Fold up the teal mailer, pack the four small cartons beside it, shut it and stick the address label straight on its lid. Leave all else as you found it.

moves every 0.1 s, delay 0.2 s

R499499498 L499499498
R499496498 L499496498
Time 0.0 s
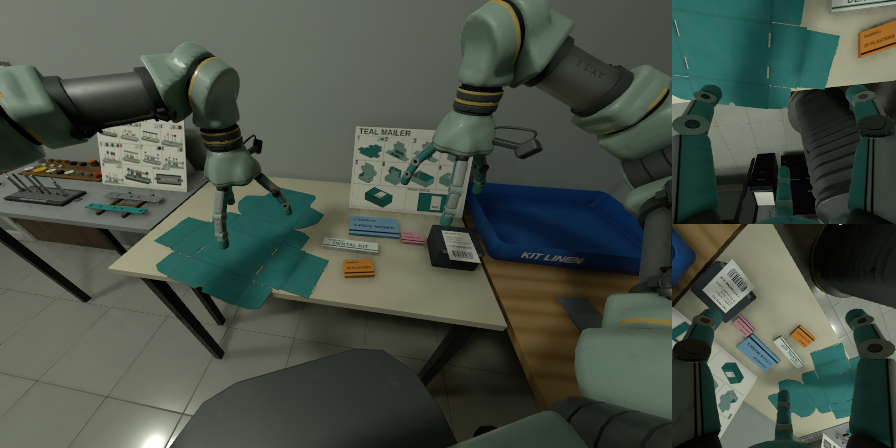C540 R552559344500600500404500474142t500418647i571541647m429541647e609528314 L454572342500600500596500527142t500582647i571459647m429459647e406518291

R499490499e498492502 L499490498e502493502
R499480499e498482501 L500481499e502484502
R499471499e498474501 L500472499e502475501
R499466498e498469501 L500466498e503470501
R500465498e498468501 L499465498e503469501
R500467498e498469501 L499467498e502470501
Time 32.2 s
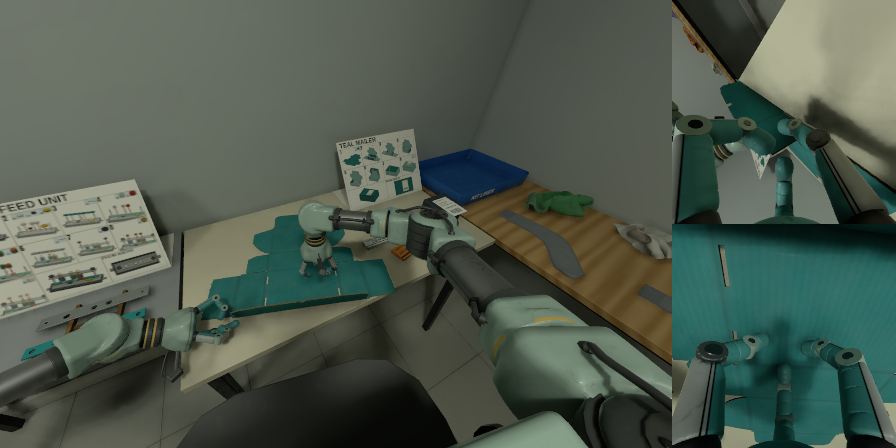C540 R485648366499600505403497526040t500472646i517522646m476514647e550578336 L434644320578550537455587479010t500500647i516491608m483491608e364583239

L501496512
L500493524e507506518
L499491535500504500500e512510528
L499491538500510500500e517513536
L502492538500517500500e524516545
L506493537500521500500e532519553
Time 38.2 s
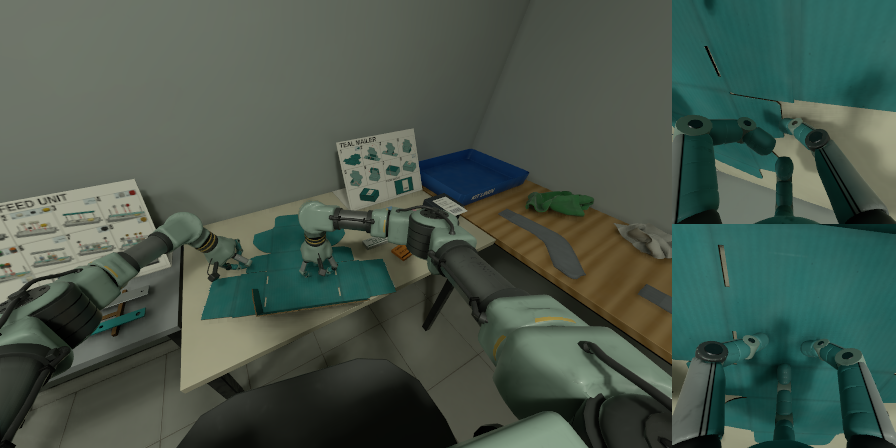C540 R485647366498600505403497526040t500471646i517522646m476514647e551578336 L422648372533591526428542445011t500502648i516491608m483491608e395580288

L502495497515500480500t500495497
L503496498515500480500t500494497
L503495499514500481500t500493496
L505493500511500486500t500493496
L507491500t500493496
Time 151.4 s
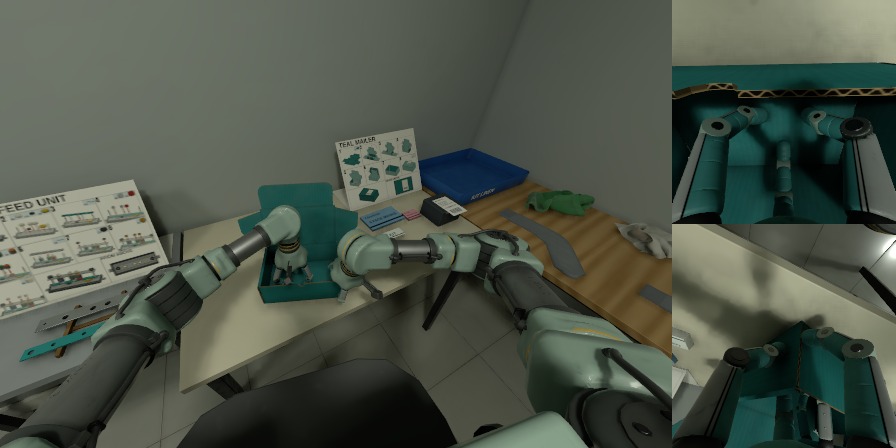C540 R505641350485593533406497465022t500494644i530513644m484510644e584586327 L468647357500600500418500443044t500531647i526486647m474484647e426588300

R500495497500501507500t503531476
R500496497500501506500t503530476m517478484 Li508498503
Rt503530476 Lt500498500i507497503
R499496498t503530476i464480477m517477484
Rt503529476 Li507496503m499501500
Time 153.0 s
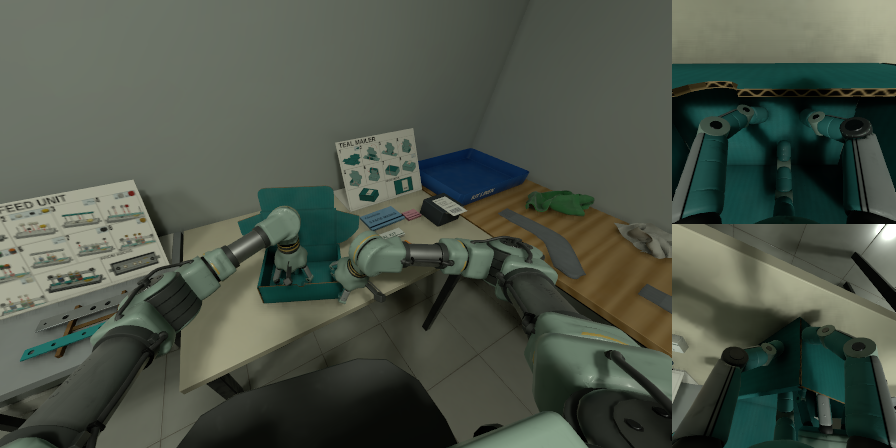C540 R505640349476591533407488466028t500490645i532513645m482512645e589588324 L468648357500600501418501443043t500528646i527487646m474485646e426589300

R500501499t500476500i505506501 Lt500502501
R500499499t500483501i502504501m495501501 Li506491504
R500498499t500493501i497501501 Lt500503500
R500497500i495499501 Lt500503501
R499496500i494498501 Lt500503501i507490503
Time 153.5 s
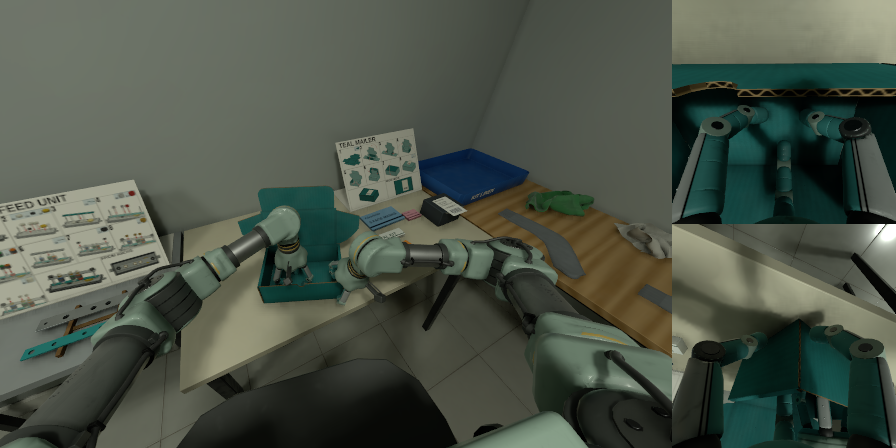C540 R505641349477592533407489466052t500469646i536520646m474515646e589588324 L468648357501600501418501443043t500529646i526487647m474485647e426589301

R499494500i494497500
Ri494497500 Lt500503501
Ri495497500 Li507489503
Ri495498500
Ri495498500
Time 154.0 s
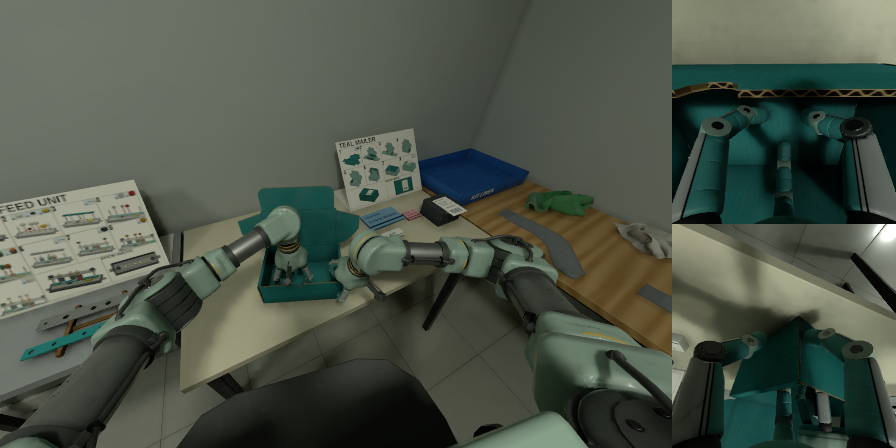C540 R505639349477592533407489466047t500470646i529517647m474515646e589587325 L468648358500600501418501443043t500529647i526486647m474485647e426589301

Ri495498499 Li507488503
Ri494497499 Lt500504501
R500498500t500496501i498500499m496502501
R501494497t500487501i506504499m489507501 L499506497
R502488493t500480500i516510498m482511500 L499503497i507487503
R502476492t500475500i525515499m478513500 L499498498
R501463493t500474499i526515499m476514499 L499491498
R500445496t500473500i525514500m475514500 L500478498t500501500i507489502
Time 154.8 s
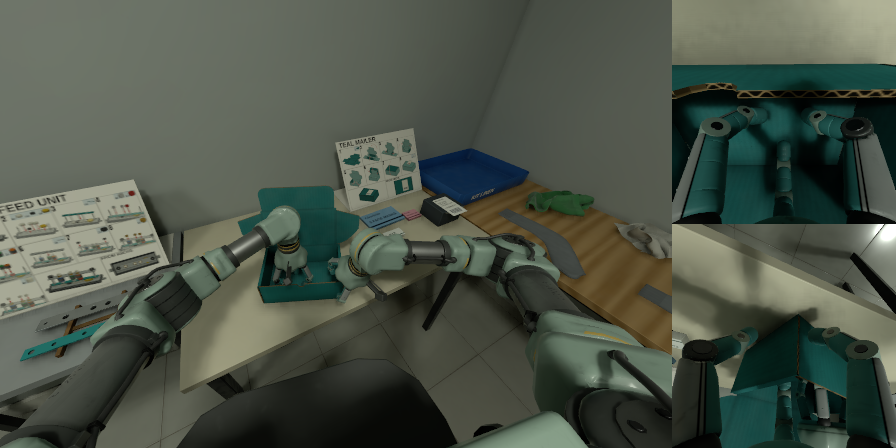C540 R506636348477592533407489466082t500450647i542524647m458524647e589586325 L468647357500600500418500443046t500532647i526484647m473484647e426588300

R500431498t500476500i520511500m478512500e498454515 L500463498t500498500i505494501m501500500
R500421498t500486500e496446515 L499445498t500497499i497506498
R500417497t500493499e495441513 L498432497i494510497m501500499
R499416498i501501500e496438510 L491430493500498500500i494510498
R499418498t500499500 L480435487500496500500
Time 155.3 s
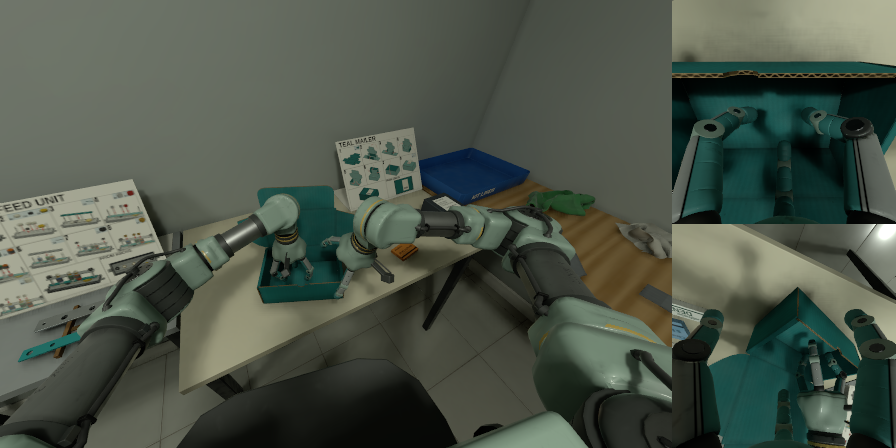C540 R506614347477592533407488466142t500419647i571541647m429541647e589572328 L468636356499600500418500443051t500531647i531477648m473485647e424583301

R499438498 L462449478500492500500
L447464469500488500500
R499484498 L436475464499485500500
R499494499 L431480462499484499500e436485466
L429481463499484499500e438487461
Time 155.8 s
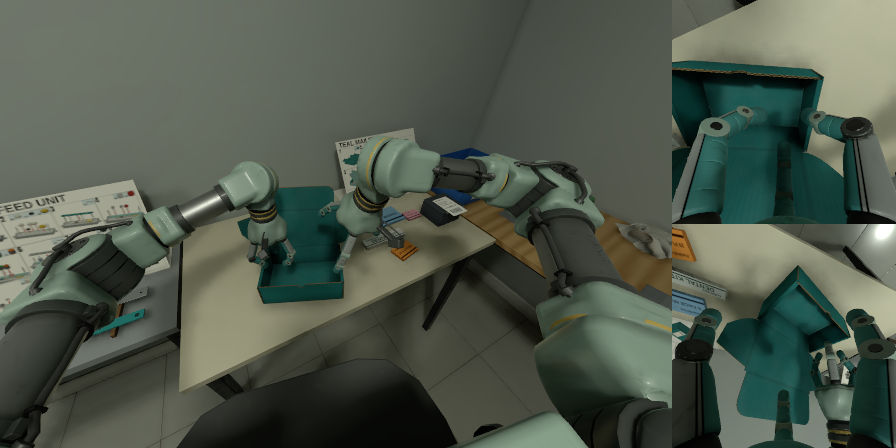C540 R506590346477592533407489466142t500418647i571541647m429541647e588550331 L454614348499600501425500434045t500530646i526485647m474485646e405565298

L428482464499483500500e442487458
L428482464499483500500e447487456
L428482465499482500500e450486452
L428481465499482500500e454486450
L428481466500482500500e458487448
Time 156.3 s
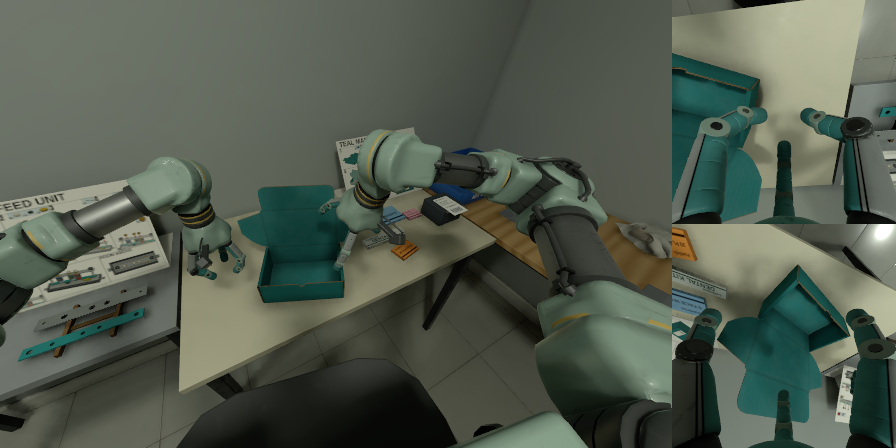C540 R506589347477592533407489466142t500418647i571541647m429541647e588549331 L426607334500600501442500419045t500530646i526485647m474485646e382559281

L428480465500482500500e462487447
L431480466500482500500e468488450
L449485474499486500500
L471491484
hold
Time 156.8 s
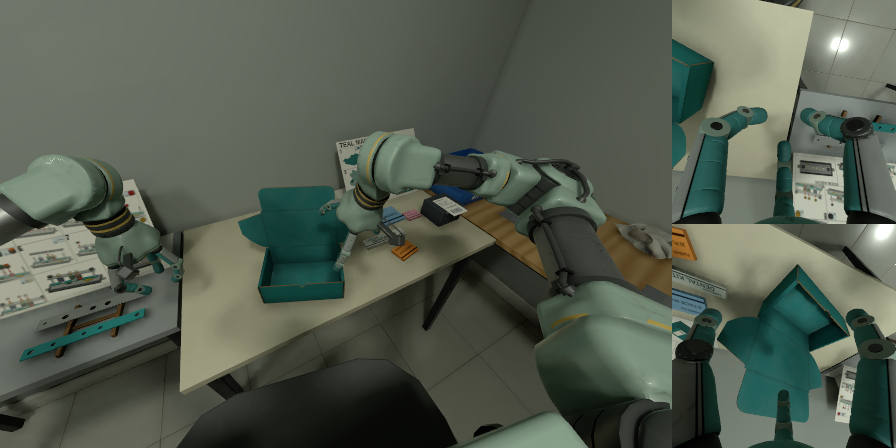C540 R506589347477592533407489466142t500418647i571541647m429541647e589550331 L399600322500600501463501407045t500530646i526485647m474485646e367554260

hold
L500498499
hold
hold
hold
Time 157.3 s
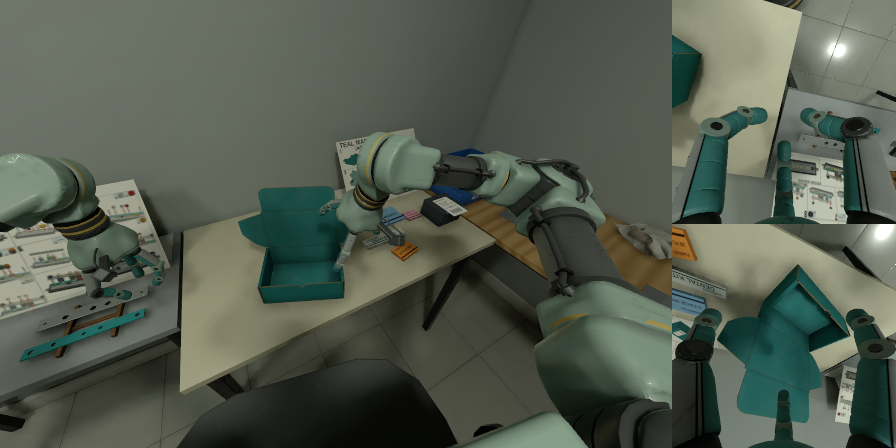C540 R506589347477592533407489466142t500418647i571541647m429541647e588550331 L396600320500600500466500406045t500530646i526485647m474485646e366554258

L502498499
R502499499
hold
hold
hold
hold
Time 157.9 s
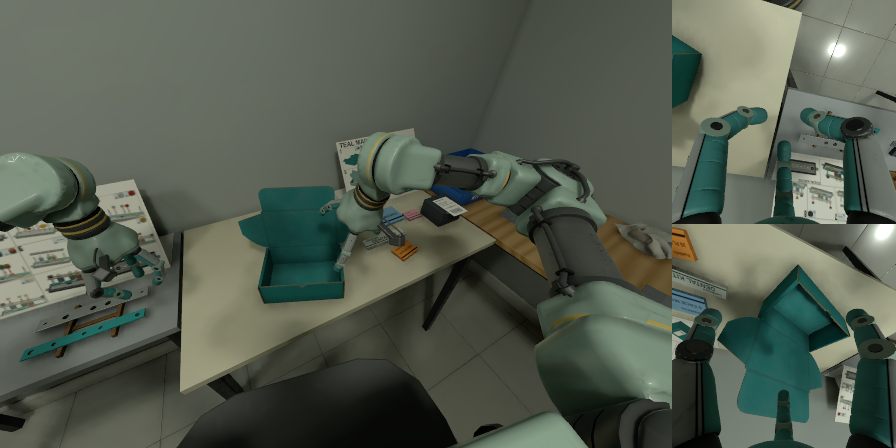C540 R507589347477592533407489466142t500418647i571541647m429541647e589550331 L397600320500600500466500406045t500530646i526485647m474485646e366553258

B501498501
B503491503
B507480506
B512468510
L507498502500500501500 B516458514
B519449516
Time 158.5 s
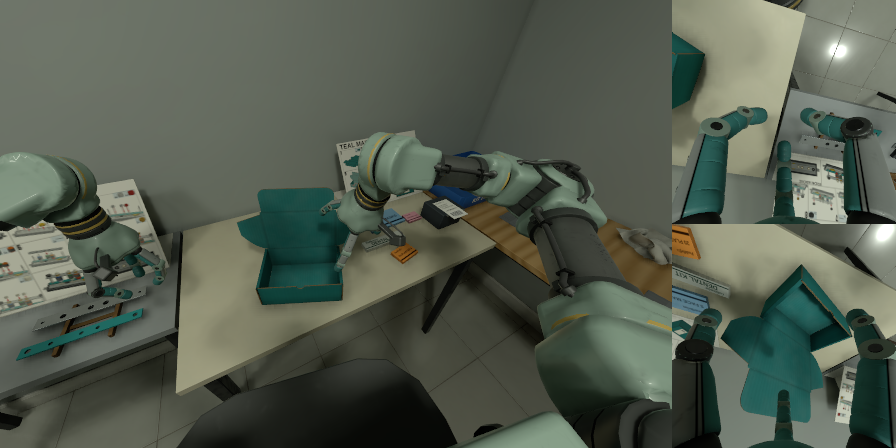C540 R508589348478592533407489466142t500418647i571541647m429541647e592551333 L398600321500600500466500406045t500530646i526485647m474485646e369553260

B521443518
R500498498 B523440519
B523438520
B523439520
B522442519
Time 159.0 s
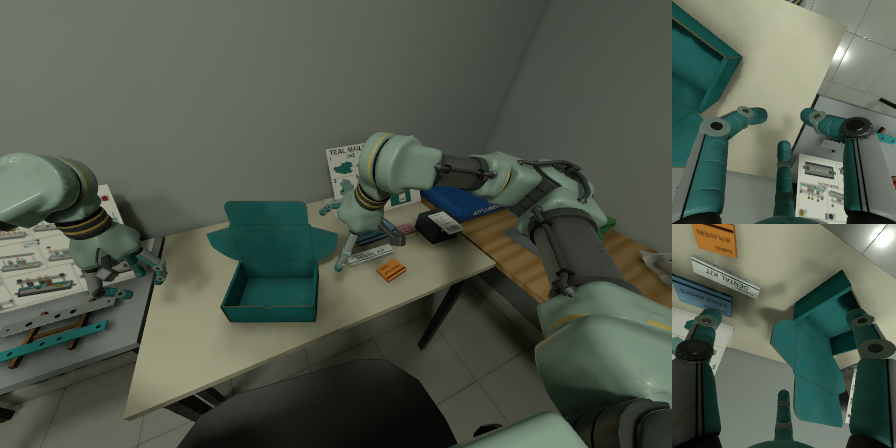C540 R507589347477592533407489466142t500418647i571541647m429541647e589550331 L397600320500600500466500406045t500530646i526485647m474485646e366553258

L500498499 B520447517
B517454515
B514463512
B510474508
B505485505
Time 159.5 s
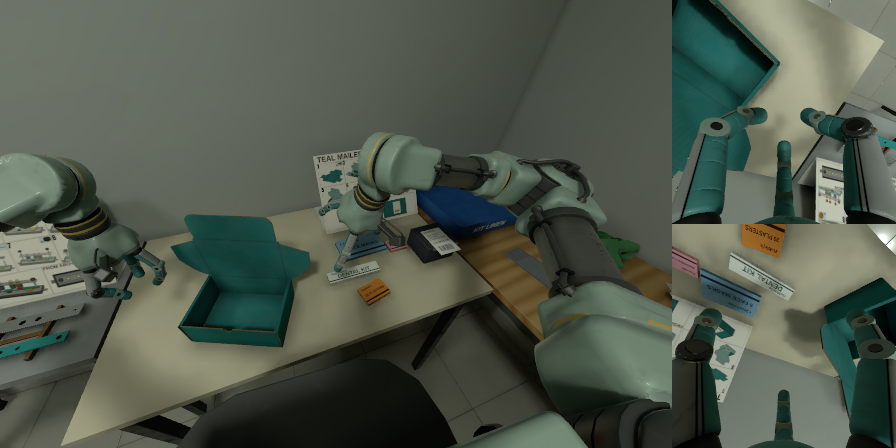C540 R506590346477592532407488466142t500418647i571541647m429541647e587550330 L396599320499600500466500406045t500530646i526485647m474485646e365553257

hold
hold
hold
hold
hold
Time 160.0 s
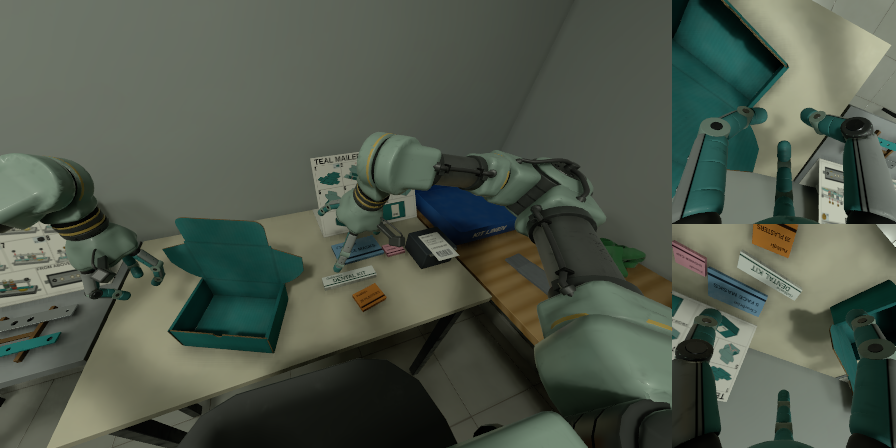C540 R507589347477592533407489466142t500418647i571541647m429541647e589550332 L397600320500600500466500406045t500530646i526485647m474485646e366553258

hold
hold
hold
hold
hold
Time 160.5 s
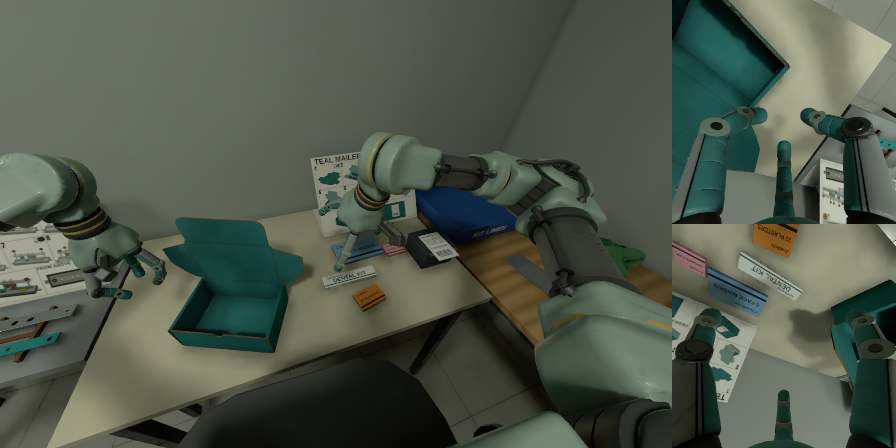C540 R507589347477592533407489466142t500418647i571541647m429541647e589550331 L397600320500600500466500406045t500530646i526485647m474485646e366553258

hold
hold
R504506508500490497500
R507514517499481495500
R510520525499473492500
R512523529498470492500
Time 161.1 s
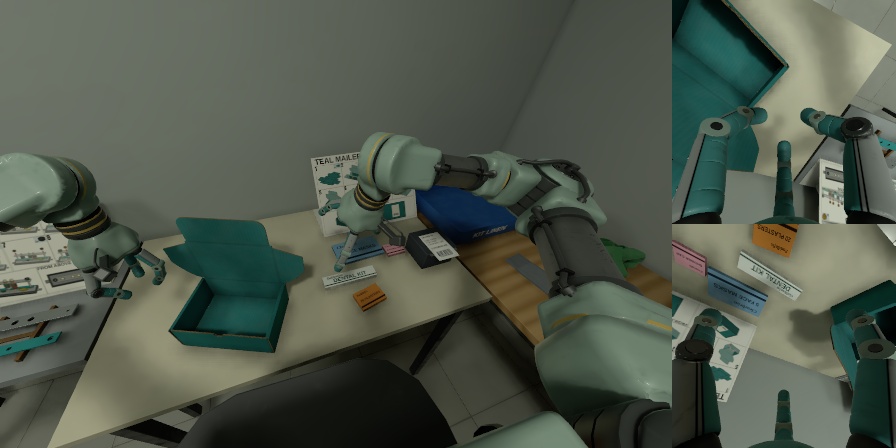C540 R507590348477592532408490462142t500418647i571541647m429541647e589552331 L397600320500600500466500406045t500530646i526485647m474485646e366553258

R512523530499468491500
R512524529499468491500
R512523529499467491500
R511523529499468491500
R511523529499468491500
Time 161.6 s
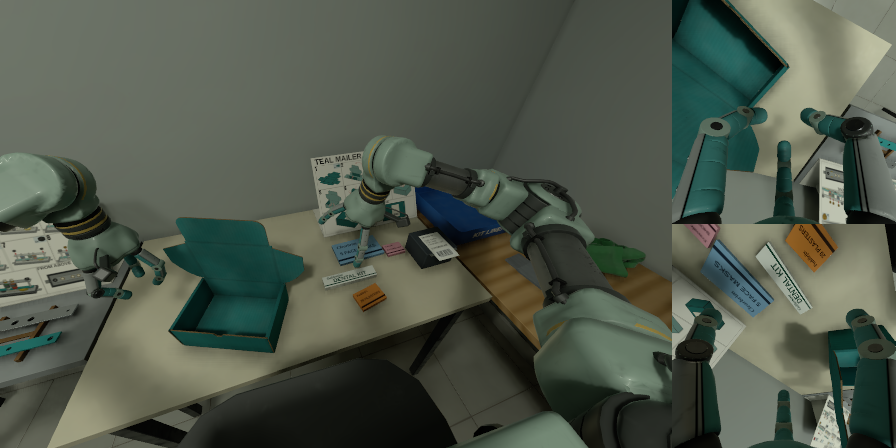C540 R511600359477595520431498428142t500418647i571541647m429541647e590563330 L397600320500600500466500406045t500530646i526485647m474485646e366553258

R511523529499468491500
R511523529499468491500e478521505
R511524529499468491500e475519506
R510524528499468491500e473517506
R511524528499468491500e471514507
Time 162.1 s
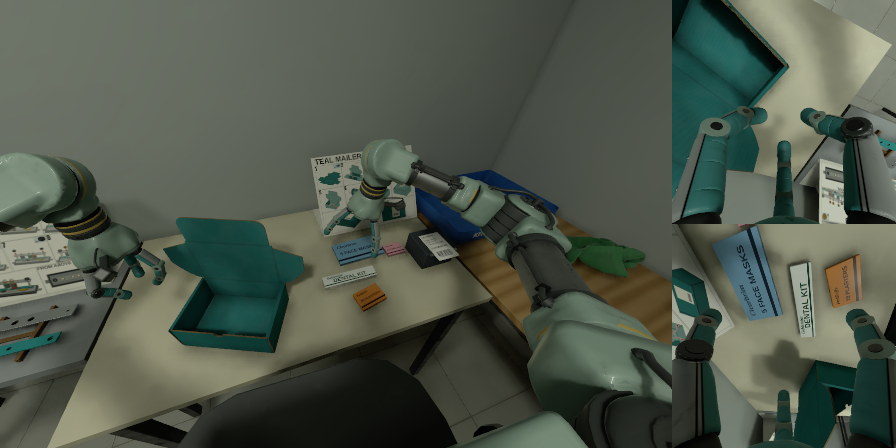C540 R515609371483598509468503405142t500418647i571541647m429541647e584570332 L397600320500600500466500406045t500530646i526485647m474485646e366553258

R510523528499467491500e468513507
R511523528499468491500
R510523529499468491500
R510521527499470491500
R508516519500477493500
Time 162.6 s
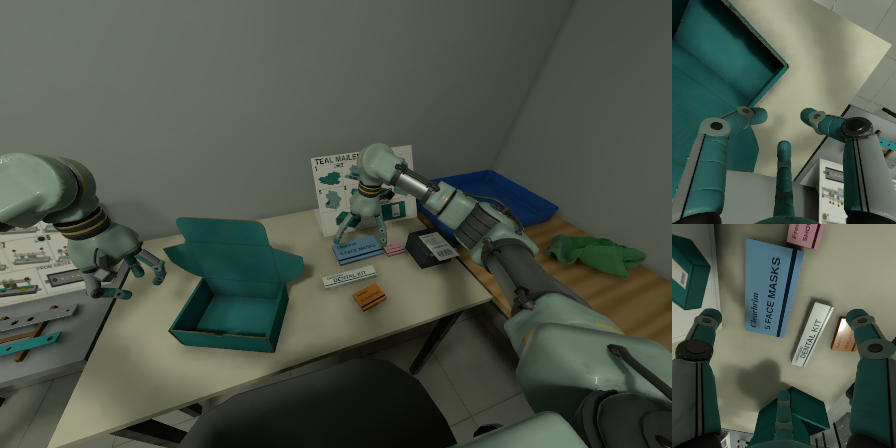C540 R519619382493600501511502401142t500418647i571541647m429541647e572575334 L397599320500600500466500406045t500530646i526485647m474485646e366553258

hold
hold
hold
hold
hold
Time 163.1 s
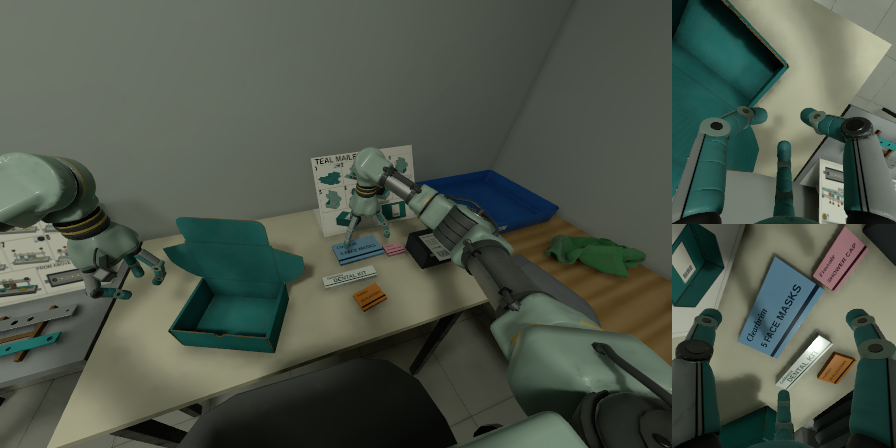C540 R522624389500600500535500406142t500418647i571541647m429541647e566576335 L397599320500600500466500406045t500530646i526485647m474485646e366553257

R499521496
R498543494
R498557493
R499556495
R500546496
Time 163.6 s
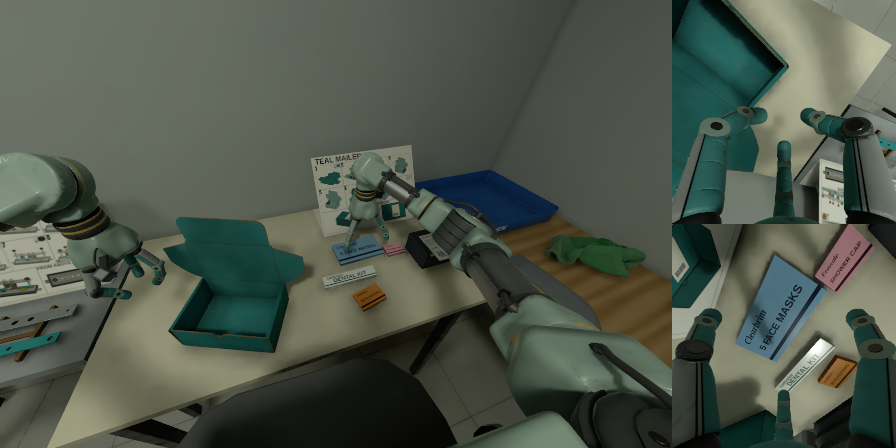C540 R521632388500600500535500406142t500418647i571541647m429541647e566582333 L397599320500600500466500406045t500530646i526485647m474485646e366553258

R500534497
R500520498
hold
hold
hold
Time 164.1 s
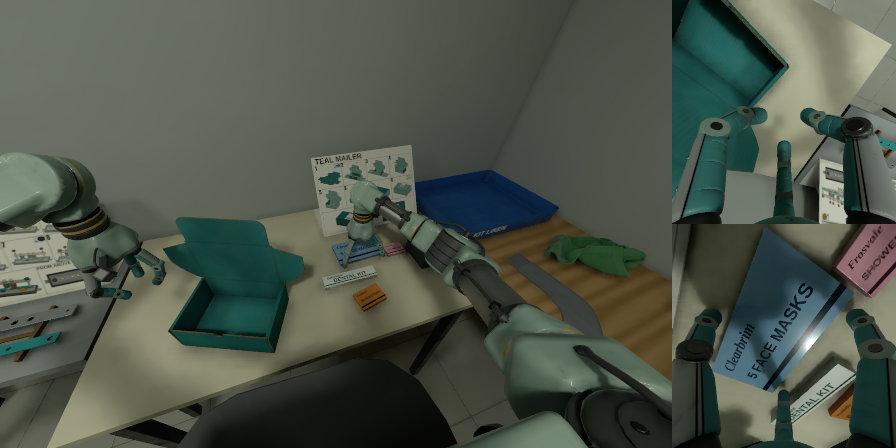C540 R521648387500600500535500406142t500418647i571541647m429541647e564589331 L397599320500600500466500406045t500530646i526485647m474485646e366553258

hold
Rt500504499i496498500m504498499
Rt500505499i496497500
Ri496498500
Rt500504500i496498500m504498500
Rt500504500i496498500m505498500
